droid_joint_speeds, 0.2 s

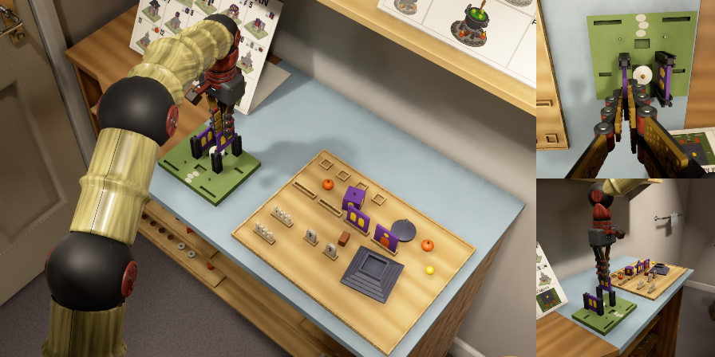R joints -3 40 20 61 1 59 27, 775 48 136, 1 1 -100, 41 91 1, 4. Torso joints 248. Base. Camera -185 -347 1305, 58 18 -80, 29 -96 0

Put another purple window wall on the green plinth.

[0.01, 0.02, 0.02, 0.00, 0.00, -0.04, -0.01, 1.00, 0.000, 0.000, 0.000, 0.00]
